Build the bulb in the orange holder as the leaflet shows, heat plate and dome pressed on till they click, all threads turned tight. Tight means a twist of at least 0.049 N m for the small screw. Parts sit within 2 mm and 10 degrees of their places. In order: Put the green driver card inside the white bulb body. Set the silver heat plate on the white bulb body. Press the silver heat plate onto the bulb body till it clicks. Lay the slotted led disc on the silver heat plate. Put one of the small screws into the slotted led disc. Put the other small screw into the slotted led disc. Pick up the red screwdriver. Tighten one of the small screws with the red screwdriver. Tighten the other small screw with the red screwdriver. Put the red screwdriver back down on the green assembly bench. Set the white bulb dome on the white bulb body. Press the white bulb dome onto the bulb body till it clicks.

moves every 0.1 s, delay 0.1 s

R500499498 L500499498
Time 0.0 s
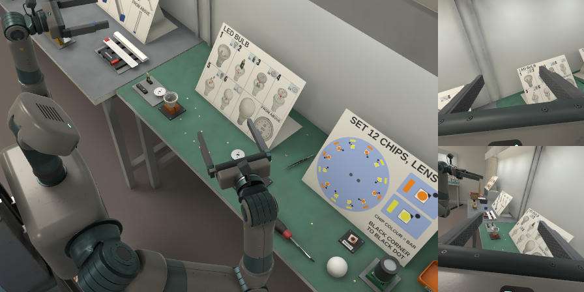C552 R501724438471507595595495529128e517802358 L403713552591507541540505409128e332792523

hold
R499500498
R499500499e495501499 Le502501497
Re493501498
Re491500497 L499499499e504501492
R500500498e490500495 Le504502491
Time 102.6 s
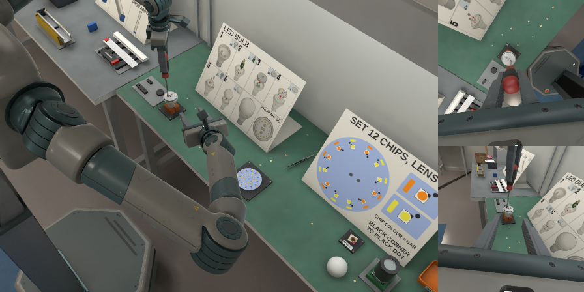C552 R475763486466541585593500537052e496709348 L450761538499600500484500401029e380682584

L498504501500573499500
L498504501500573500500e501500499
L498504501500573500500e502500499
L499504501500573500500e500499500
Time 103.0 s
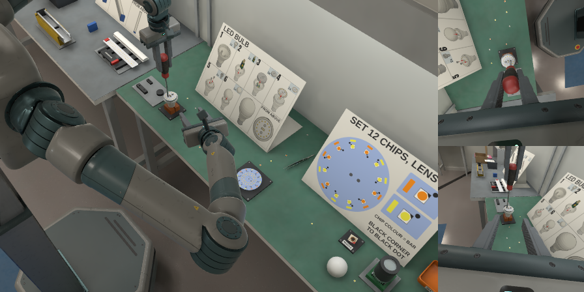C552 R475763486466541585593500537052e496709348 L450761538499600500414500449029e380682584

L499504501500573500500
L499504501500571499500
L498504501500570499500
L498504501500570499500
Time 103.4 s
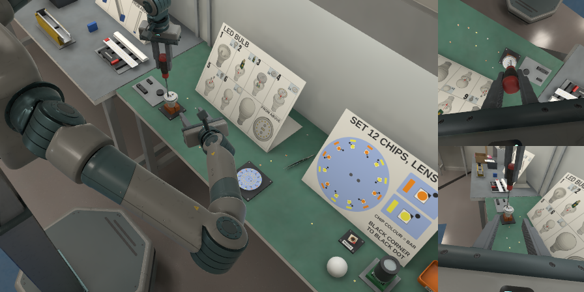C552 R475763486466541585593500537052e496709348 L450762538500600500405500531029e380681584

L498503500501561499500e500500500
L499498500501539500500
L499495500501517500500
hold
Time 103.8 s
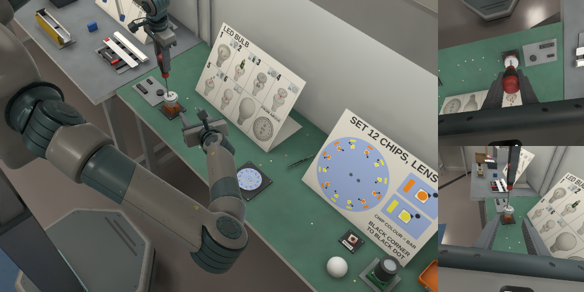C552 R475763486466541585593500537052e496709348 L450761538501600501441500581029e379681584

L498495500
hold
hold
hold
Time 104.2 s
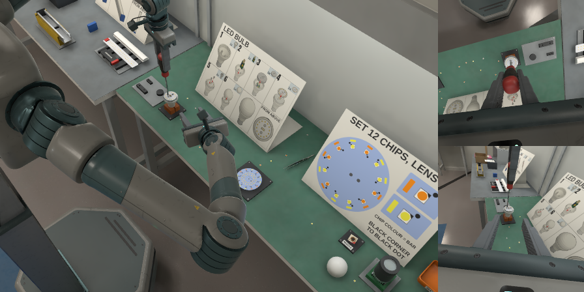C552 R475763486466541585593500537052e496709347 L450760538501600501442499582029e379680584

L499499500500477500500
L499499500500454500500
L499499500500437499500e503500498
L499499500500432499500
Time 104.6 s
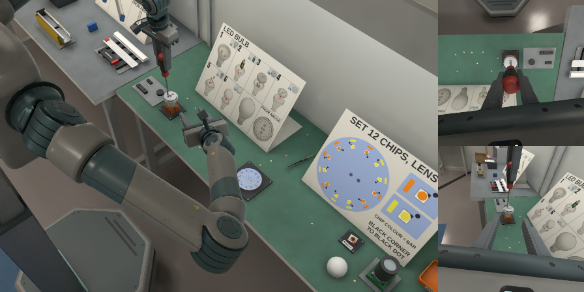C552 R475763486466541585593500537052e496709347 L450760538500600501419499559029e380680584

L499499500500430499500
L498499500500429500500
L498499500500428500500
L498499500500428500500e502501499
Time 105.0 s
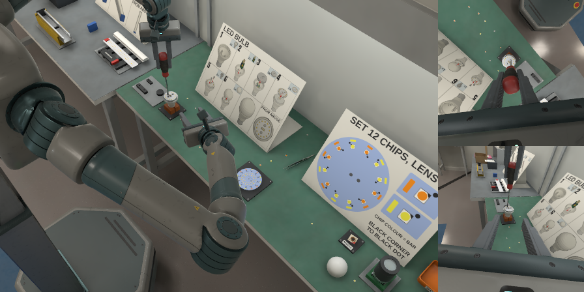C552 R475763486466541585593500537052e496709347 L450760538499600501402500479029e380680584

L499499500500428499500
L499499500500429499500
L498500500500429500500e500501500
L498499500500429500500
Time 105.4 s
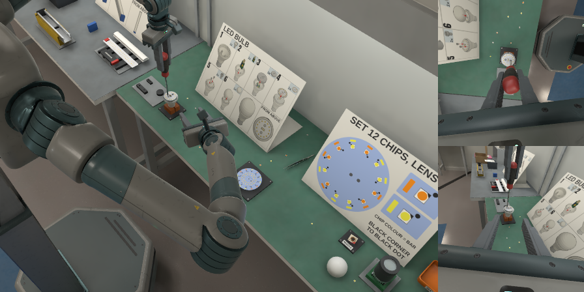C552 R475763486466541585593500537052e496709348 L450760538499600500453500412029e380680584

L499499500500428500500
L499499500500428500500
L499499500500429500500e500500500
L498498500500431500500
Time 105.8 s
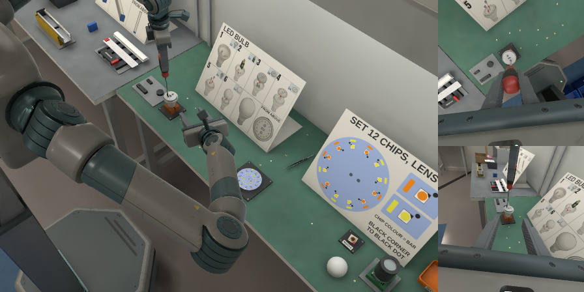C552 R475763486466541585593500537052e496709348 L450761538499600499537499407029e379681584

L498498500501432500500
L498499500501432500500
L499499500500432500500e500499500
L499499500500432500500
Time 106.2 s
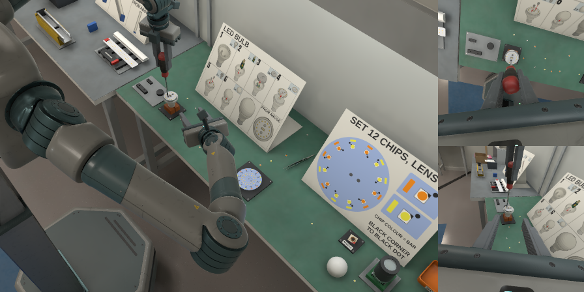C552 R475763486466541585593500537052e496709348 L450760538500600499593500464029e379680584

L499499500500432500500
L498499500500432500500
L498502500500444500500
L498506500500466500500
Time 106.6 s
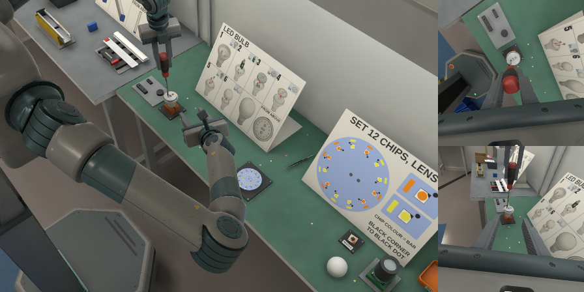C552 R475763486466541585593500537052e496709348 L450760538501600499590500543029e379680584

L498508500500498500500
L499505500500530500500e503502499
L499504500500553500500e502500498
L499504500500565500500e502500499
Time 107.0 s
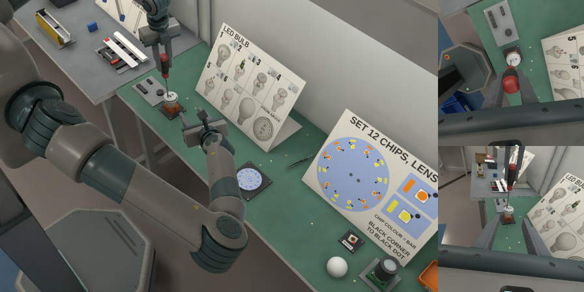C552 R474763486466541585593500537052e496709348 L450762538500600499591500541029e379681584

L499504501500569499500e500502500
L498504501500570499500e500502500
L498504501500569499500
L498504500500569500500
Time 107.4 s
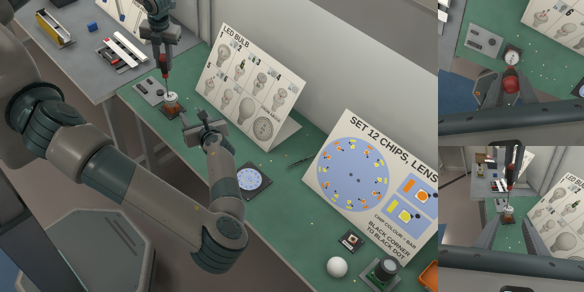C552 R475763486466541585593500537052e496709348 L450762538500600499593500463029e379680584

L498504500500570500500
L498504500500571500500
L498504500500572499500e503501498
L498504501500573500500e502501499
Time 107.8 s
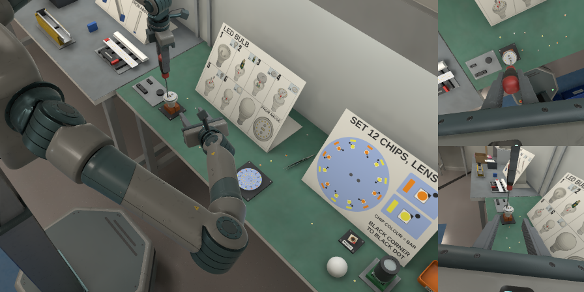C552 R475763486466541585593500537052e496709348 L450762538499600499535500406029e380681584

L498504501500573500500e502501499
L498504501500573500500e502502499
Re501500502 L498504501500573500500e501501499
L498504501500573500500e500502500
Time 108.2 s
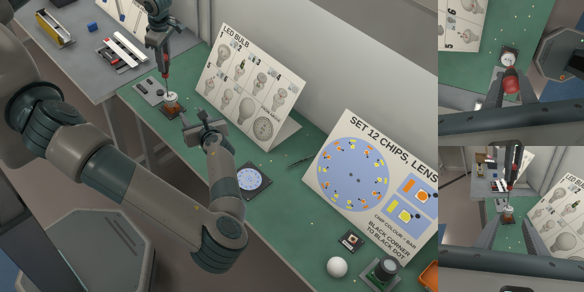C552 R475763486466541585593500537052e496709348 L450762538499600500451500413029e380680583

L498504501500573500500e500501500
L498504501500573500500
L498504501500573500500
L498504501500572500500
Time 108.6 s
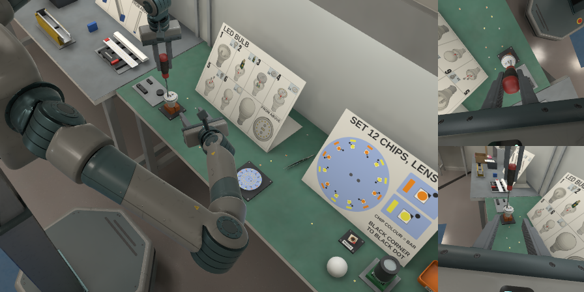C552 R475763486466541585593500537052e497709348 L450762538499600501402500481029e380679583

L498504501500570500500
L498504501500570499500e500502500
L498504500500567499500
L499500500501548499500
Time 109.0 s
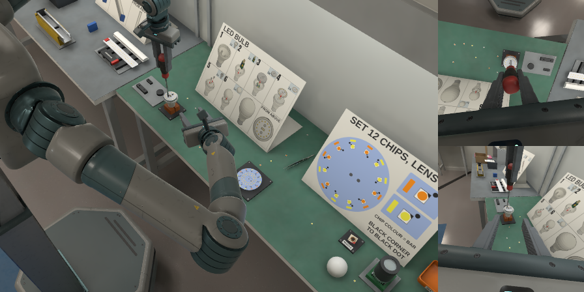C552 R475763486466541585593500537052e496709348 L450762538500600500420500560029e380680584

L499496500
L499495500500508500500
hold
L498496500
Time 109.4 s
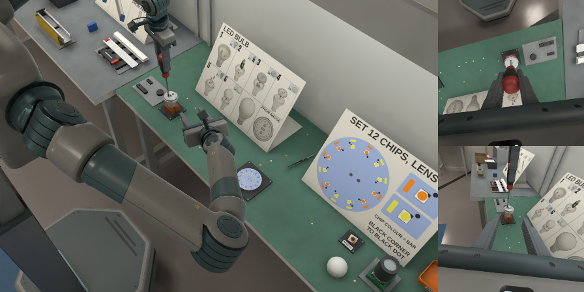C552 R475763486466541585593500537052e496709348 L450761538501600501442500582029e379679584

hold
hold
L499499500500477500500
L499499500500454500500
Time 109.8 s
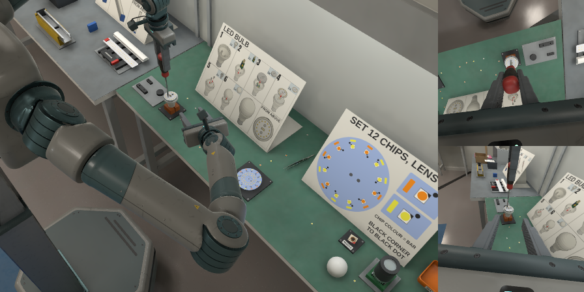C552 R475763486466541585593500537052e496709348 L450760538501600500441500581029e379679584

L499499500500437500500e503498498
L498499500501432500500
L498499500501430500500
L498499500500429500500
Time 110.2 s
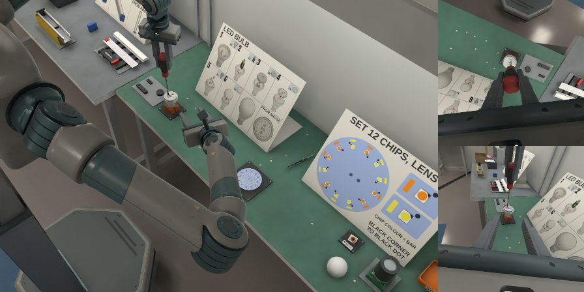C552 R475763486466541585593500537052e496709348 L450760538500600501402500521029e380678584

L498499500500428499500
L498499500500428499500
L499499500500428500500e502500499
L499499500500429500500
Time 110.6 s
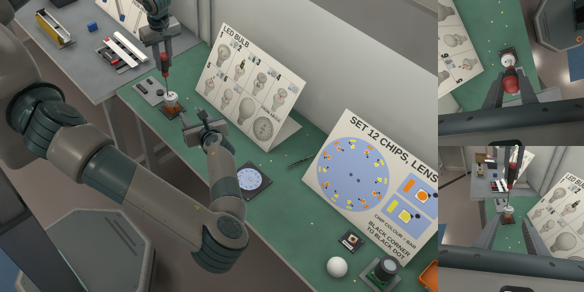C552 R475763486466541585593500537052e497709348 L450760538499600501420500439029e380679583

L499499500500429500500
L499499500500429499500
L498499500500428499500e500501500
L498499500500428500500
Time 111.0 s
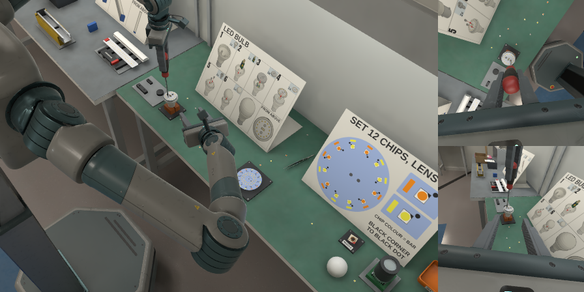C552 R475763486466541585593500537052e496709348 L450760538499600500494500400029e380679584

L498499500500429500500
L499499500500431500500e500500500
L499499500500432500500
L499499500500432500500
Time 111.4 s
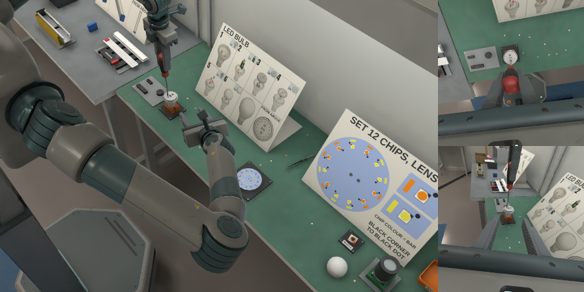C552 R475763486466541585593500537052e496709348 L450760538500600499571500430029e379679584

L498499500500432500500e500498500
L498499500500432500500
L498499500500432500500
L498499500500432500500
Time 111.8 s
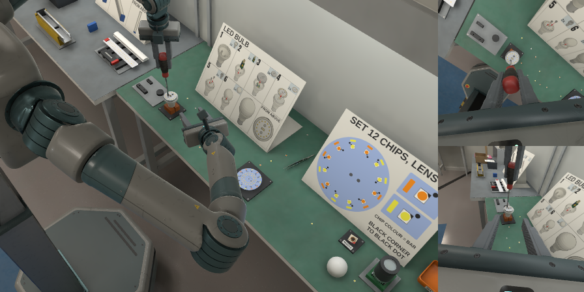C552 R475763486466541585593500537052e496709348 L450760538501600499600499504029e379678584

L498501500500444500500
L498506500500466500500
L499508500500498500500e502503499
L499506500500530500500
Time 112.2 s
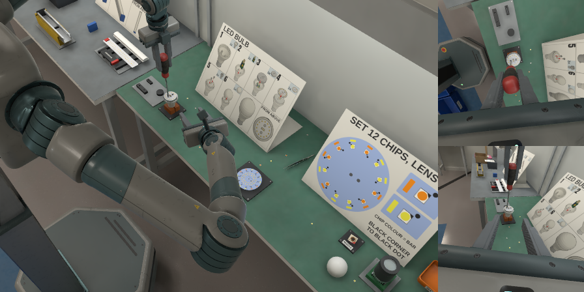C552 R475763486466541585593500537052e496709348 L450762538501600499581500559029e379679584

L499504500500553500500
L499504500500565500500
L499504501500569500500
Re501501500 L498504501500569499500e502502499
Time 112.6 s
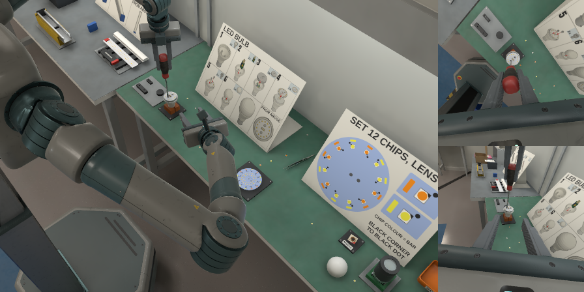C552 R475763486466541585593500537052e496709348 L450762538500600499600500503029e379679584

L498504500500569499500
L498504500500569499500
L498504501500570500500
L499504501500571500500
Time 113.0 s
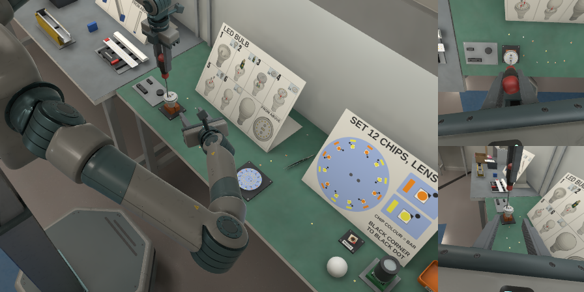C552 R475763486466541585593500537052e497709348 L450762538499600499570500429029e380679584

L499504501500572500500e502502499
L498504500500573499500e503501498
L498504501500573499500e503501498
L498504501500573500500e502502499
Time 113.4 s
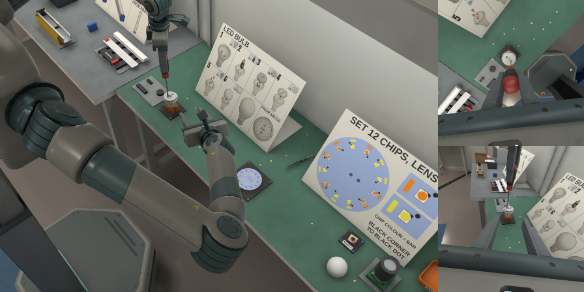C552 R475763486466541585593500537052e497709348 L450762538499600500492500400029e380679583

L499504501500573500500e502503499
L499504501500573500500e502503499
L498504501500573500500e499503501
L498504501500573500500e500502500
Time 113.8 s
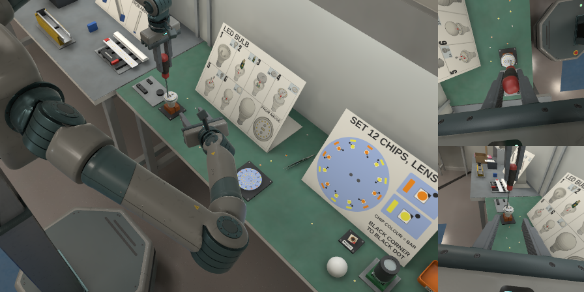C552 R475763486466541585593500537052e497709348 L450762538499600501419499441029e381678583

L498504501500573500500e500502500
L498504501500572500500e500502500
L498504501500571499500
L498504501500570499500
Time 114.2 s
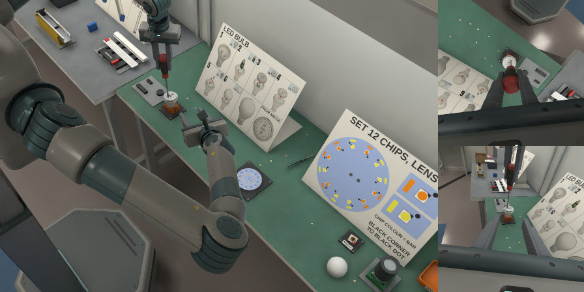C552 R475763486466541585593500537052e497709348 L450762538500600501403500523029e380678583

L498504501500567500500
L499500500500548500500
L499496500
L499495500
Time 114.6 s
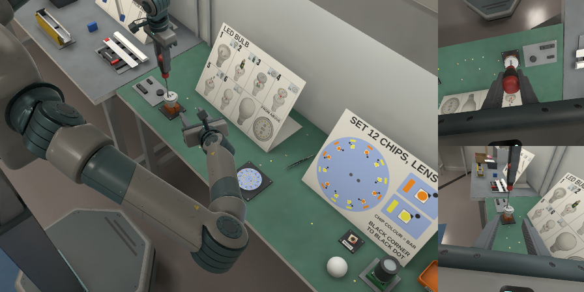C552 R475763486466541585593500537052e497709348 L450762538500600500440500580029e380679584

L498495500
L498496500500500499500
hold
hold
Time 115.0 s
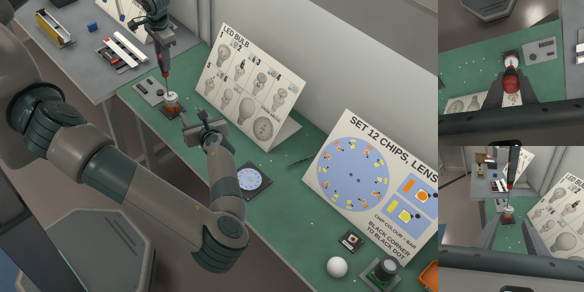C552 R475763486466541585593500537052e497709348 L450761538501600500443500582029e379678584

L499499500500477500500
L499499500500454500500e503496498
L499499500500437500500
L498499500500431500500
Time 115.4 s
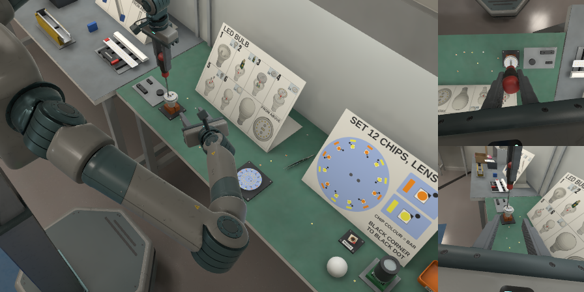C552 R475763486466541585593500537052e497709348 L450761538501600501419500559029e379678584

L498499500500429500500
L498499500500429500500
L499499500500429500500
L499499500500429500500e502500499
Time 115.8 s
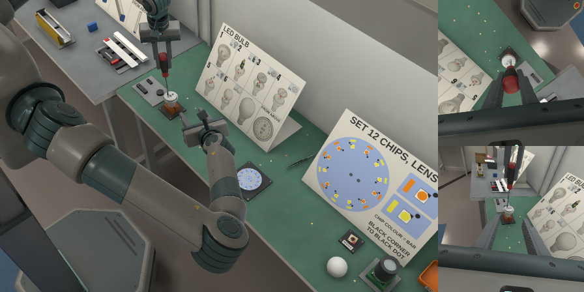C552 R475763486466541585593500537052e497709348 L450761538499600501402500478029e380677583

L499499500500428500500
L498499500500428500500
L498499500500428499500e500500500
L498499500501429499500
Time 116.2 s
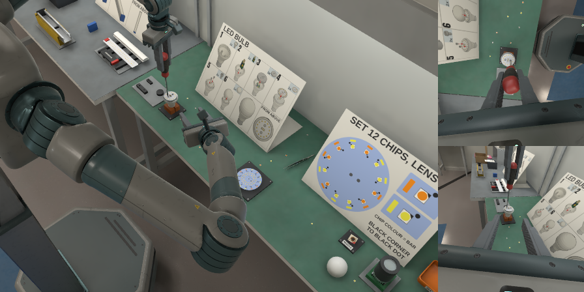C552 R475763486466541585593500537052e496709348 L450761538498600500453499412029e380677583

L499499500501429500500
L499499500500429500500e501498499
L499499500500429500500
L498499500500430500500
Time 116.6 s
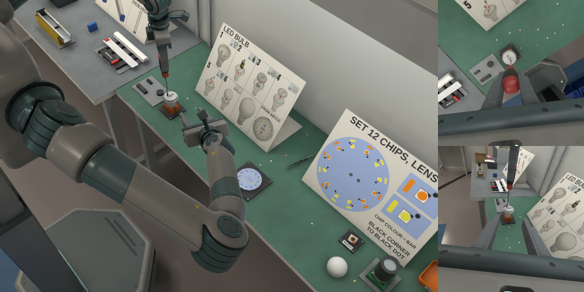C552 R475763486466541585593500537052e497709348 L450761538499600499536500407029e380677583

L498499500500431500500
L498499500500432500500
L498499500500432500500
L498499500500432500500e500497500
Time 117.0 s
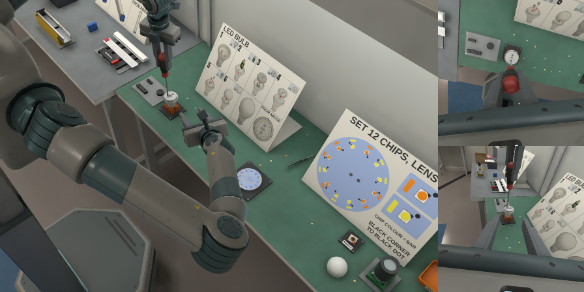C552 R475763486466541585593500537052e497709348 L450761538500600499593500464029e380676584

L499499500500432500500
L499498500500432500500
L498502500500444500500
L498506500500466500500
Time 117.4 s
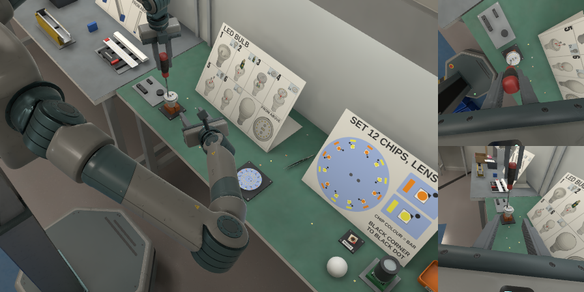C552 R475763486466541585593500537052e497709348 L450761538501600499590500544029e379675584

L498508500500498500500
L499505500500531500500
L499504500500554500500e502502499
L499504500500565500500e502502499
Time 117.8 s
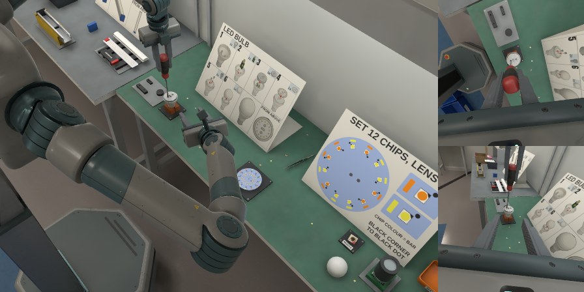C552 R475763486466541585593500537052e497709348 L450762538500600499591500541029e379677584

L499504501500568499500e502503499
L498504501500569499500e502505499
L498504501500569499500e502504499
L498504500500570499500e502504499
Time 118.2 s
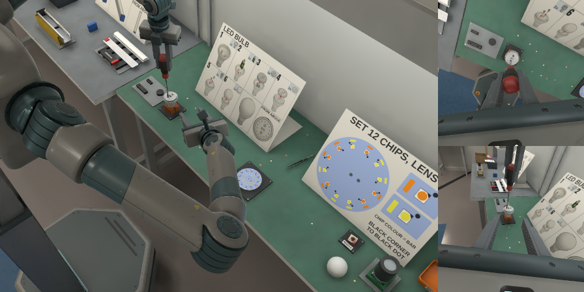C552 R475763486466541585593500537052e497709348 L450762538499600499593500463029e380676583

L499504500500570500500
L498504500500571500500
L498504501500572500500
L498504501500573499500
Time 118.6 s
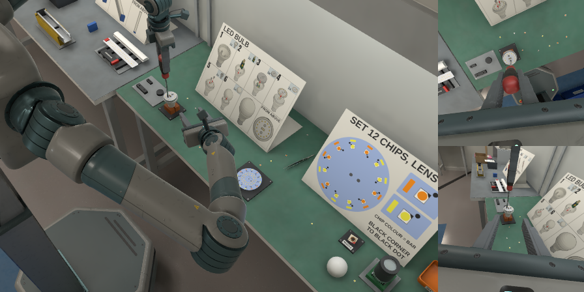C552 R475763486466541585593500537052e497709348 L450762538499600499535500406029e381677583

L498504501500573500500e502504499
L498504501500573500500e502502499
L498504501500573500500e503501498
L498504501500573500500e500501500
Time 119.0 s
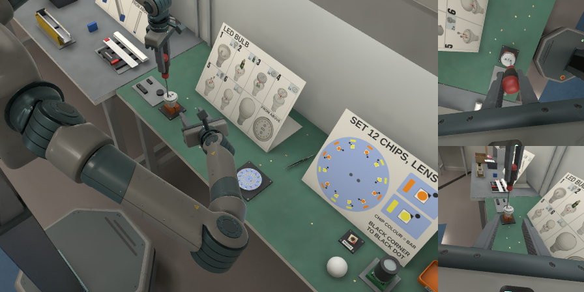C552 R475763486466541585593500537052e497709348 L450762538499600500451500413029e381677583

L498504501500573500500
L498504501500573500500
L498504501500572500500
L498504501500571500500
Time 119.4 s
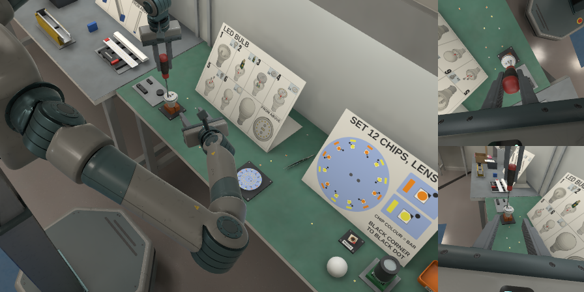C552 R475763486466541585593500537052e497709348 L450762538499600501402500481029e381677583

L498504501500571500500e500502500
L498504501500570500500e500501500
L498504501500567500500e500501500
L498500501500548500500
